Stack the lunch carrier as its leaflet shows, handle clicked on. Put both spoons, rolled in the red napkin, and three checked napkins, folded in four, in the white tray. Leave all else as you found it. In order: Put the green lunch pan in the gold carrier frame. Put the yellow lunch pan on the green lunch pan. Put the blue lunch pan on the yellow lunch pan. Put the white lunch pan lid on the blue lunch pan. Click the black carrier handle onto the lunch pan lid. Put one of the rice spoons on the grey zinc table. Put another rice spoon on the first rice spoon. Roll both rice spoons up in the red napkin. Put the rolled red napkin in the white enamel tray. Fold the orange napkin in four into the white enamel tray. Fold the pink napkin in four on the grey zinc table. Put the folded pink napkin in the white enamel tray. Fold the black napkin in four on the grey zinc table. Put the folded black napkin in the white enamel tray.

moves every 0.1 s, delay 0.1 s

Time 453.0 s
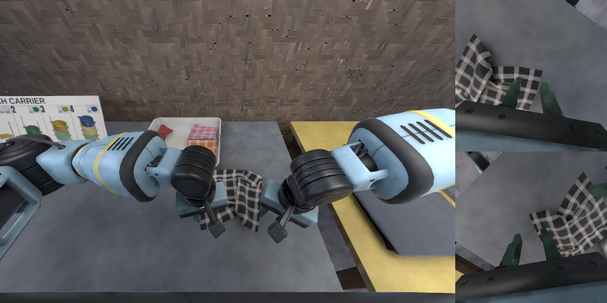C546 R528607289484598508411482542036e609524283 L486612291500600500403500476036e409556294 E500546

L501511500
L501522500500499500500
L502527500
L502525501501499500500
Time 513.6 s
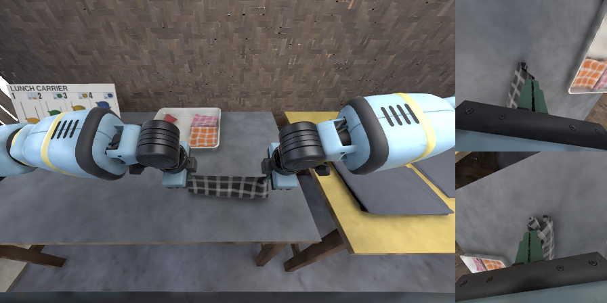C546 R534602318500594534500534406001e606526285 L470602319501594534500466594002e393545287 E500546

hold
hold
R500493503499500500500 L500493502499500500500
R500487506498500500500 L500487506498500500500
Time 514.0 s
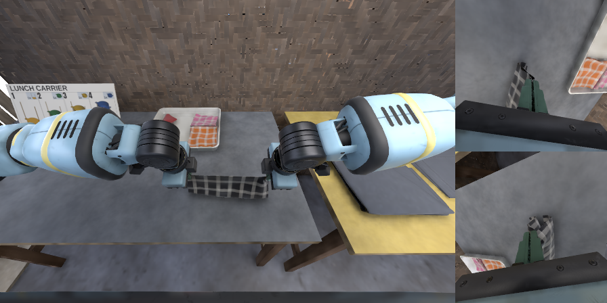C546 R534601319500594533500533406001e606525285 L470601319501594533501467594002e393544287 E500546

R500484508498500500500 L499484508498500500500
R500485507498500499500 L499484507498500501500
R500485507498500499500 L499484507498499501500
R500486509498500500500 L500486508498499500500
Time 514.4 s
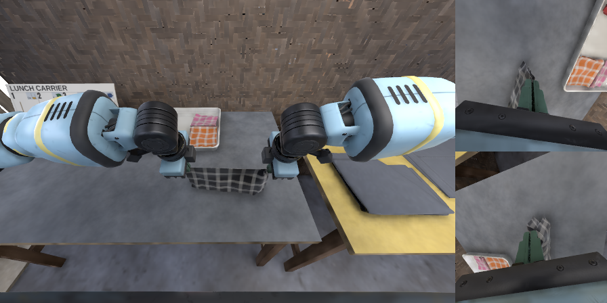C546 R534594322500595531500531405001e606523284 L469594322500595530500470595002e394541288 E500546

R501491516498500500500 L500491515498500500500
R501496522 L500496522
R500499526498500500500e492501505 L499498526499500500500
R500499527e489500506 L499499526499500500500
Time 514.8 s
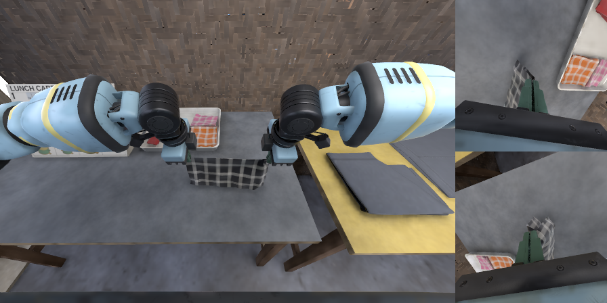C546 R534592329500596528500528404001e605522285 L470591329500596528500472596002e396540289 E500546

R500498526 L499499526499500500500
R501498526499500500500 L500499526
R501499526 L500499527499500500500e512498506
R500499527499500499500 L500499527e513496506
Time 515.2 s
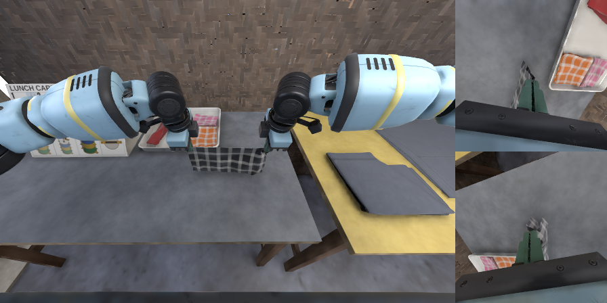C546 R534591340499597526500526403001e601523287 L470591340500596526500474596002e400540291 E500546

R500499527 L499498527499499500500
R500499527499501500500 L499499526
R500499526 L499499526499500500500
R501499525499500500500 L500499525
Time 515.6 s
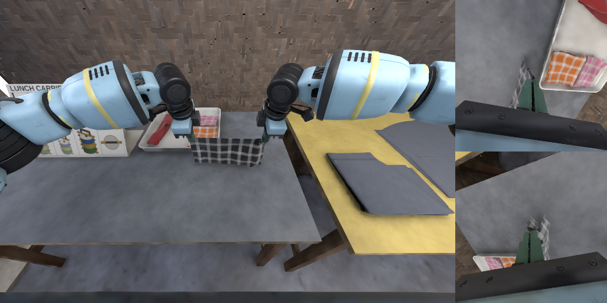C546 R534590353500597524499524403001e594526291 L469590353500597524500476597002e407540294 E500546

R501501519 L500501519
R500503512501500499500 L500503512
R500503508 L499503509
R500503507501500500500 L499503508501500500500
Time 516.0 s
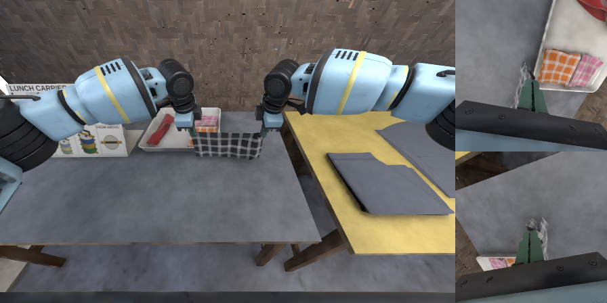C546 R534591359500597524500524403001e590528293 L470591359500597524500476597002e410541295 E500546

R501503508501500500500 L500503508
R501503507 L500503507501500501500
R500505501502500500500e500498500 L500505501502500501500
R500507495503500500500 L499507495503500500500
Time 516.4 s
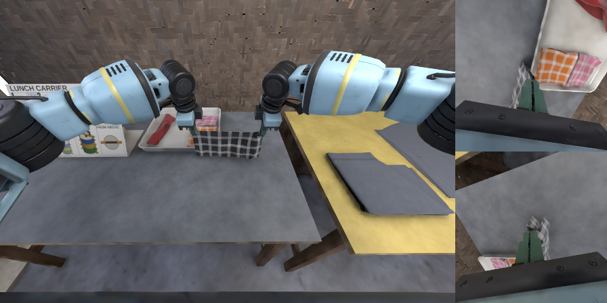C546 R534593361500597526500526403001e589529293 L470593362500597526500474597002e412542296 E500546

R501507492 L499507492
R500507492502500500500 L500507492502500500500
R501507493502501500500 L500508492502500500500
R501507492502501500500 L499508492502499500500
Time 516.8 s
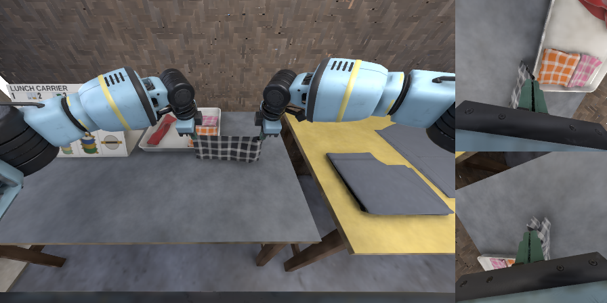C546 R534596358500596529500529404001e592529293 L470596358501596530500470596002e408543295 E500546

R500506491503500500500 L499506491503500500500
R500506490503500500500 L499505490503500501500e492498497
R501505489503500500500 L500505490503500501500
R501505489503500500500 L500505490503500500500
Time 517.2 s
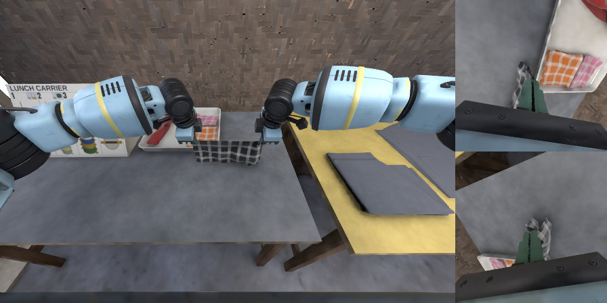C546 R534598354500594534500534406001e595529291 L470598354500594534500466594002e405543293 E500546

R500504489503500500500 L499505490503500500500
R500505490503500500500 L499504490503500500500
R500503494 L500502494
L500501498
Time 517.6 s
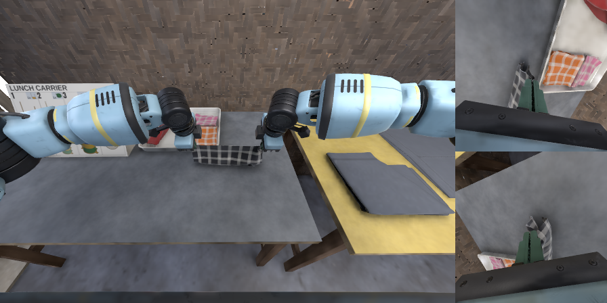C546 R534600350499593538500538407001e598529290 L470600350501593538500462593002e402544292 E500546

hold
hold
hold
R501502495501500499500e500496499 L500502495502500500500
R501504491503500499500 L500504491503500500500
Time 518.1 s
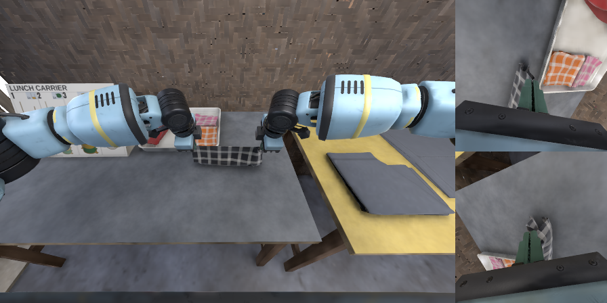C546 R534600350499593538500538407001e598528290 L470600350501593538500462593002e402544292 E500546

R500505490504500500500 L499505490503499500500
R500506489503500500500 L499506490503499501500
R501506489503501500500 L499506489504500501500
R501506489504501500500 L500506489504500500500
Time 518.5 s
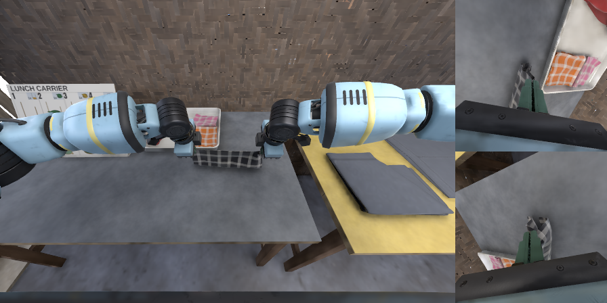C546 R534602346500591542500542409001e600529289 L470602346500591542500458591002e399546291 E500546

R501506488504500500500 L500506489504500500500
R501506488504500499500 L499506489504500501500
R501506489503500499500 L499506488504500501500
R500506489503500500500 L499506488504500500500
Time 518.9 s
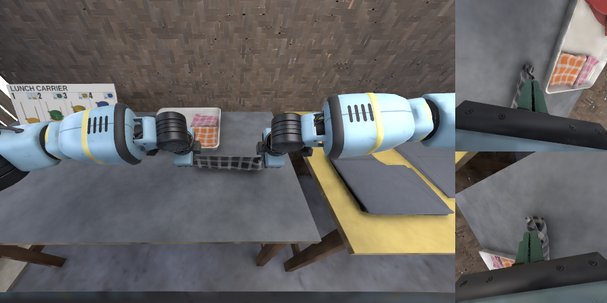C546 R534605341500588548500548412001e602530288 L470605341500588548500452588002e397548289 E500546

R500506489504500500500e502500499 L500507488504500500500
R501506488504500500500 L500506489503500500500
R501506488504500500500 L499506489503499500500
R501506488504501500500 L499506489504499500500
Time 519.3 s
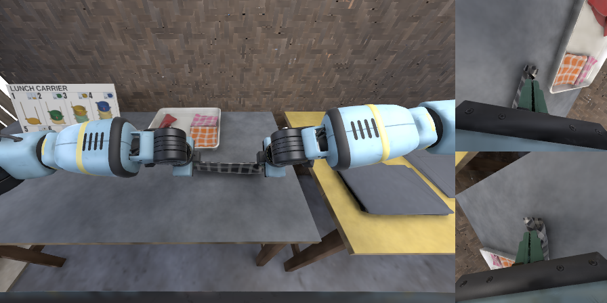C546 R534607336500585552500552415001e603531288 L470607336500585552500448585002e395550288 E500546

R500506489504501499500 L500507488504500501500
R500506489504500499500 L500506488504500501500e498503499
R501507488503500500500 L499506489504500500500e499502499
R501507488503500500500 L499507489504500500500
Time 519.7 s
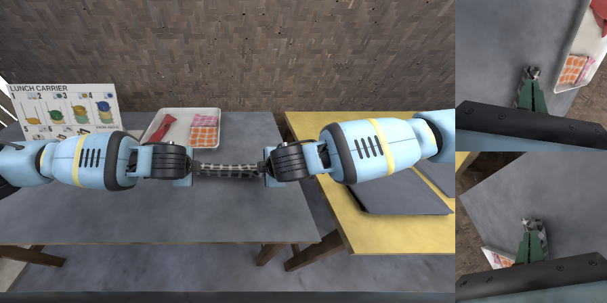C546 R534610331500582557500557418001e604534288 L470610331500582557500443582002e394552287 E500546

R501507489503500500500 L500507489503500500500
R500507489504500500500 L500507488503500501500
R501507488 L499507489503500501500
R501507488503500500500e496504502 L500507489503500500500
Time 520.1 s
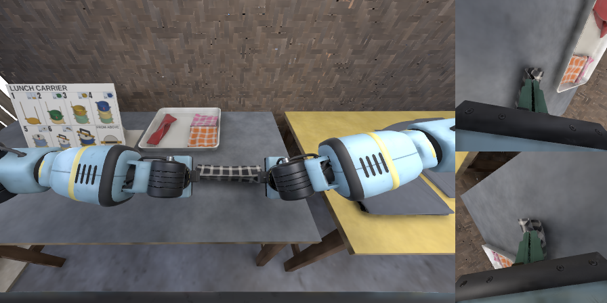C546 R534613325500579561500561421001e604537288 L470613326500579561501439579002e394555287 E500546

R501507489504501499500e496505503 L499507488503499500500
R500507488504501499500e497509503 L499508488504499500500
R500507489503500500500e497508502 L500507489504500500500
R501508488503500500500 L500508488503500501500
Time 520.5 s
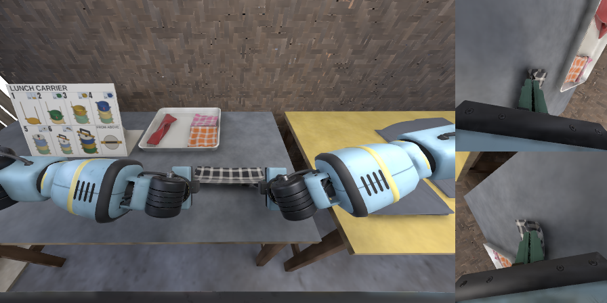C546 R534616320500576565500565424001e603540289 L470616321500576565500435576002e394558286 E500546

R500507488503500500500 L500507488503500501500
R500507488 L499506489
R500506489502500500500 L499507489502500500500
R501506489 L500507489
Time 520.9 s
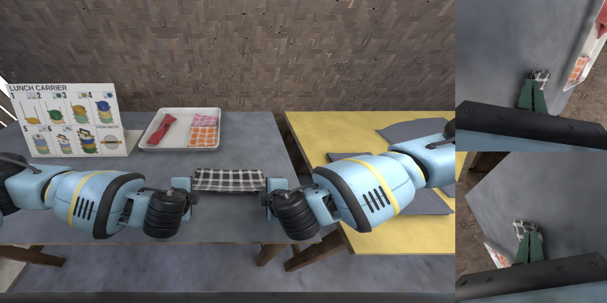C546 R534618316500574568500568426001e602542290 L470618316500574568500432574002e394560286 E500546

R501507489502500499500 L500507489502500500500
R501507489 L500507489
R500507489502501500500 L499507488502500500500
R500506490 L499506489e504505500
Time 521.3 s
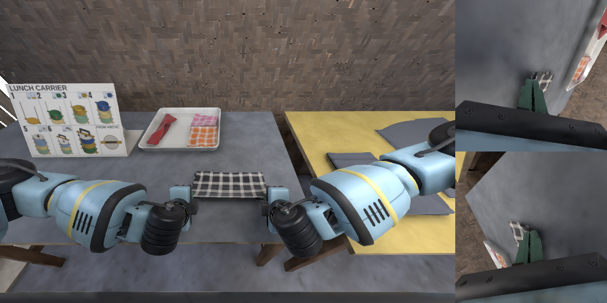C546 R534621311500572570500570428001e600547291 L470621311501572570500430572002e395565285 E500546

R500504493501500500500 L500504493
R501501498
hold
hold
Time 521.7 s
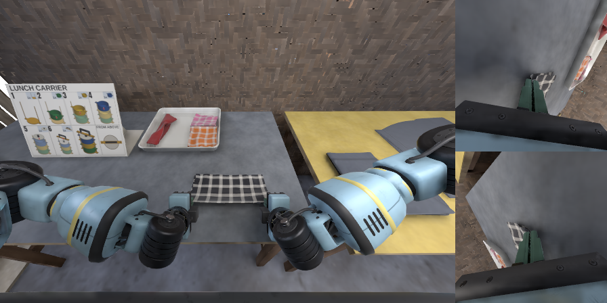C546 R533623308500571571500571429001e600549291 L470623308501571570500430571002e396566286 E500546

R500500500500500500517 L499500500501499500516
hold
R500500499 L500500499500500500500
hold
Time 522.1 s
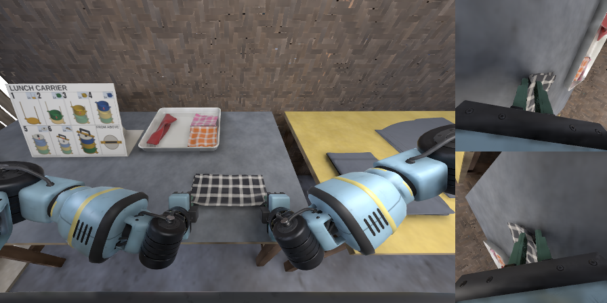C546 R534623308500571571500571429018e600549291 L469623308500571571499429571018e396566286 E500546

R500500499
R500499497498501499500 L500499497498499501500
R500499493496502498500 L500498494496499502500
R500498492495502498500 L500498492495499502503
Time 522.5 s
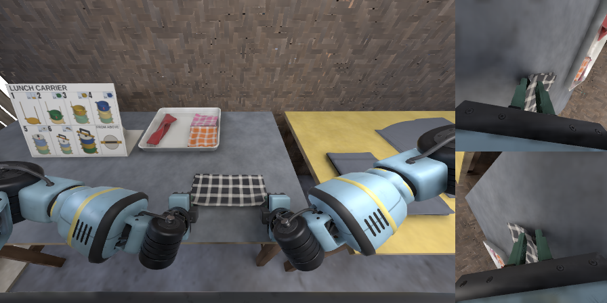C546 R534622307501572569500569428018e599549291 L469622307499572569500431572018e397566286 E500546

R500497492495501498504 L500497492495499502504
R500494495493501498500e498488501 L501495494493498502500
R500492497491501498500 L501492497491498501500
R499491499490502498500 L500491499489499501500
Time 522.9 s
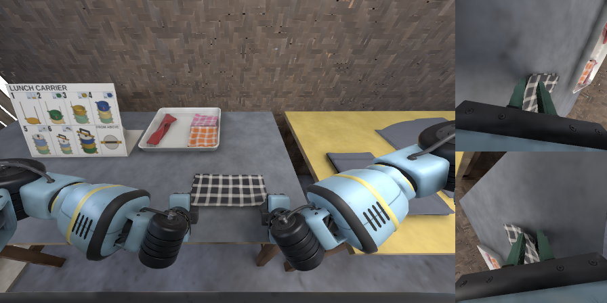C546 R534621304505578562500562422022e599544291 L469621304495578562500438578022e398564287 E500546

R500491499489502498504 L500490499489499502504
R500489502488501499500 L500489501489499501500
R501488504488500500500 L500488504488500500500
R500487504488499501500 L500487505487500499500
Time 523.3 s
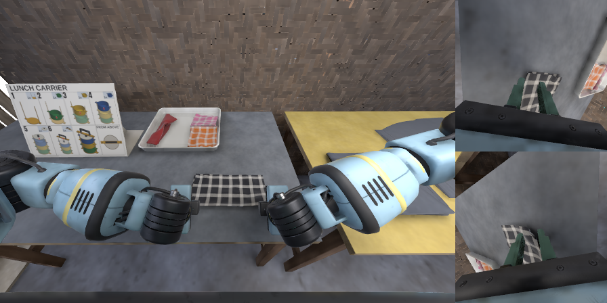C546 R534616305507587548500548412026e601538290 L469616305493587549500451587026e397559288 E500546

R500487504488499501504 L500487504487500499504
R500487505487500501500 L500487504488500499500
R500488504488500501500 L500488504489501499500e498487500
R500492503493500501500 L500492503493501500500
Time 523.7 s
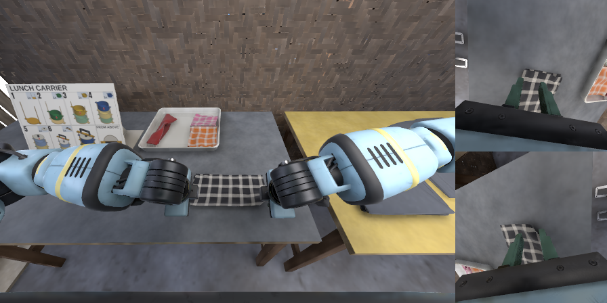C546 R534611307506595531500531405030e604534288 L469611307495595532500468595030e395554288 E500546

R500497501 L500496501497500500500
hold
hold
R497499505497494500500 L504500500499494497500
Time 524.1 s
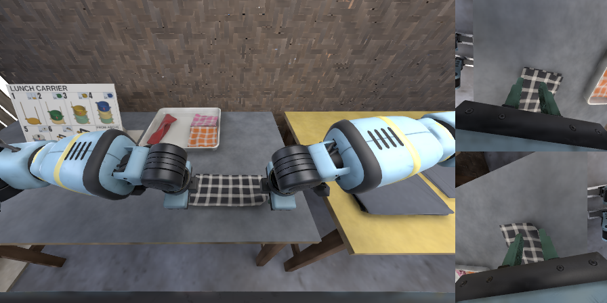C546 R534610307505596528500528404030e605533287 L469610307495596527500473596030e395553288 E500546

R495498511494487501503 L508499500497488494503
R495497514493485502500e502495498 L510499500495485493500
R495498514493485501500e499497500 L510499500495485493500
R495498514493485501500e499501501 L510499500496485493500
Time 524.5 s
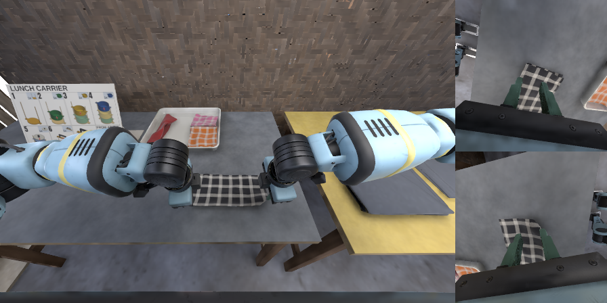C546 R532609311500598520516520403033e605532287 L473609307498598522481479596033e397555289 E500546

R495498514493485502500e499502501 L510498500496486493500
R495497514493485502500 L510499499496486493500
R495496514493484501503 L511498500496485493504
R495498513493484501500 L510499500496485493500
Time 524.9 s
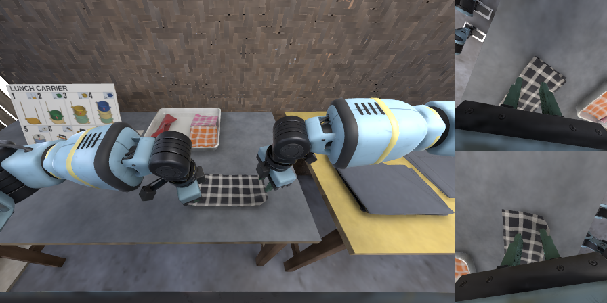C546 R530608318494599509537510408036e603534288 L477609307504599516459487590033e398557289 E500546

R496498513493485501500 L510498501496485493504
R496497513493485501500 L510499500496486493500
R495497513494485502500 L511499500497486493500
R492500511496485501500 L510500501499485495500
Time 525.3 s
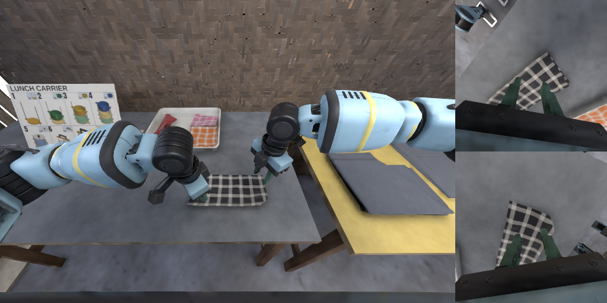C546 R528607323492600496557501418036e599536291 L481608307511599512440497580038e399560289 E500546

R490502509498484501503 L510501501500485497500
R489503507498484501500 L510502500501486499500
R489503507499485501500e483501507 L510502500502486499503
R488503507499485500500e483500506 L510503500502485499500
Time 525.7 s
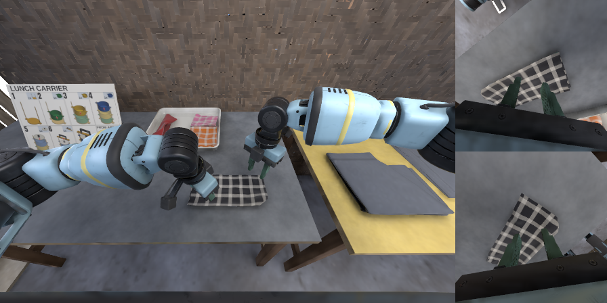C546 R524607327492599490575499433039e593538294 L486608307512598515424500565038e403562291 E500546

R488503508499484501500 L509503501502485499500
R488503508499484501500 L510503501502485499500e512501505
R489503507499485501503 L510502500502485499500
R488503507499485501500 L510502500502486499500
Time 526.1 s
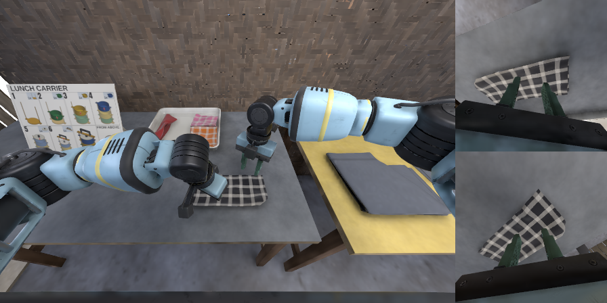C546 R519609330494599487588499453040e585540296 L490610308510597520411500546041e409563293 E500546

R488503508499485501500 L509503500501486499500
R488503508499485501500 L509502501502485499500
R488503507499485501500 L509502500502486499500
R487505504500487500500 L510504500501488500500
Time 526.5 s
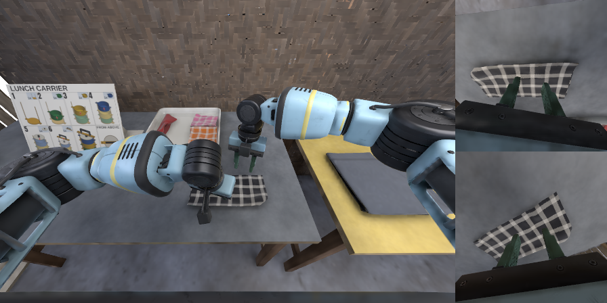C546 R514610333495598483596500474042e577543298 L494610308506597525403500525041e415565294 E500546

R484508501500489500500 L510507500500490500500
R483509500500491500500 L510508501500491500500
R483508500500491500500e480503502 L510508501500491500500
R483508500501491500500e481501501 L510507501500491500500
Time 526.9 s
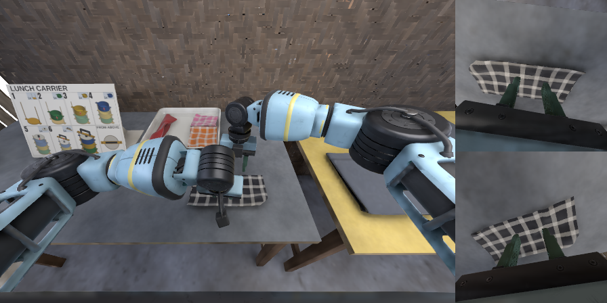C546 R507613334498598482599500490042e569546299 L498613308502597525401500510041e421568295 E500546

R485508500501491500500 L509507501500491500500
R490505500 L506504500
L502502500500498500500
R500500501500500500500 L500500500
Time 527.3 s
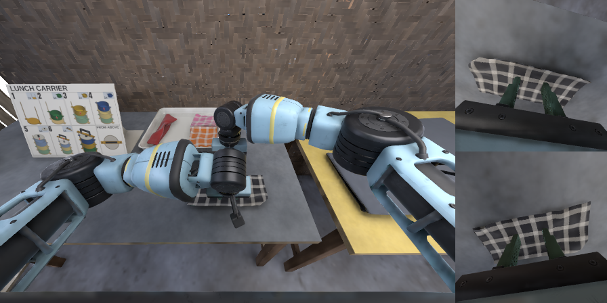C546 R502616334500598483600500500042e564546299 L501616308500597525400500500041e425570295 E500546

hold
hold
R499505498 L500504500
R499510497 L499507500
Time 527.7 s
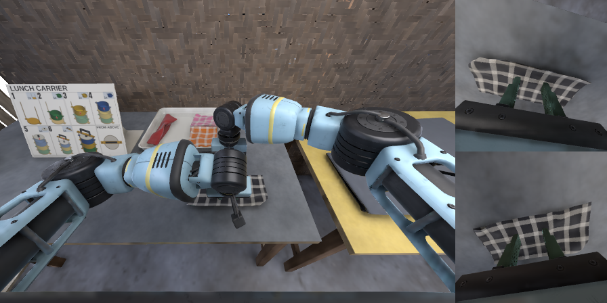C546 R502616334500598483600500500042e563547299 L501616308500597526400500500041e425570295 E500546

R498513496 L499509500
R498513497 L499509499
R498513497 L499509499
R499513497 L499508499e497500500
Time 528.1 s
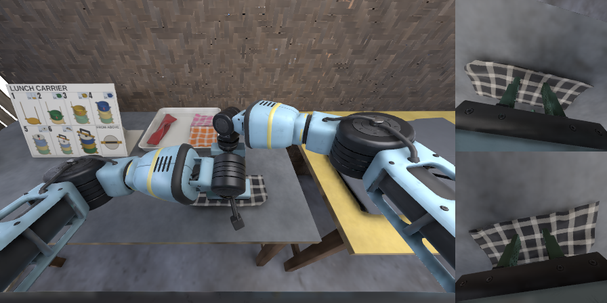C546 R501621332500598483600500500042e563550299 L501620308500597525400500500041e424572294 E500546

R500511498 L499506500e498500500
R500510499 L499505500e499501499
R500509500 L500505500
R500509500 L500505500
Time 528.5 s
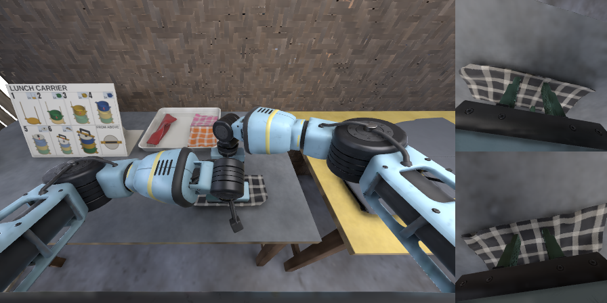C546 R501626332500598483600500500042e562553299 L501622308500597526400500500041e424572294 E500546

R500506500 L500506500
L500506500
L500507500
L500507500
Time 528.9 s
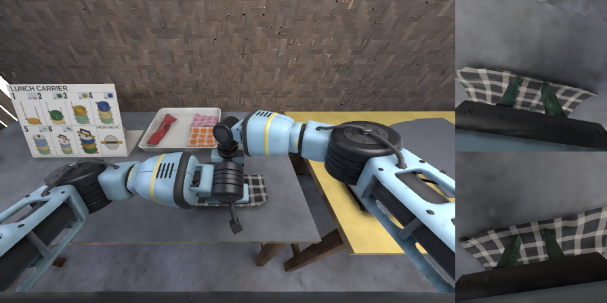C546 R501627332500599483600500500042e562553299 L501624308500597525400500500041e424573294 E500546

L500508501
L500507501
L500504500
hold
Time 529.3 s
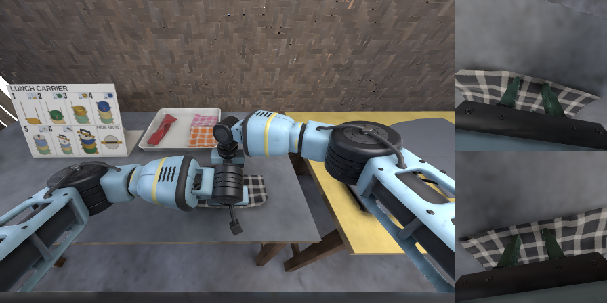C546 R501627332500599483600500500042e562553299 L501627308500597526400500500041e424575293 E500546

hold
hold
R500503500
hold
hold
R500503500500500500493 L500503500500500500495
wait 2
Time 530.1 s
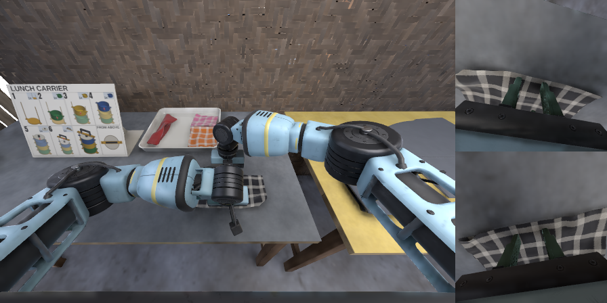C546 R501627332500599483600500500035e562553299 L501627308500597526400500500036e424575293 E500546

hold
R500503500499500500496 L499503500500500500495
hold
hold
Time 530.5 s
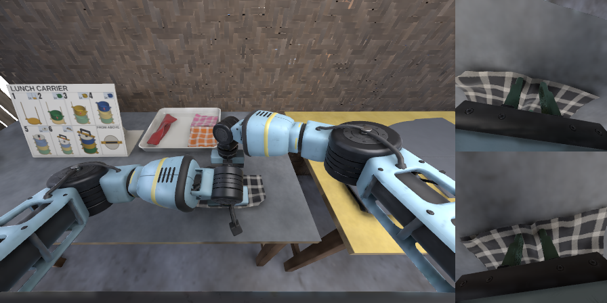C546 R501627332500598482600500500031e562554299 L501627308500596526400500500031e423575293 E500546

R500503500500500500500 L500503500
R500503500500500500495 L500503500499500500496
hold
hold
hold
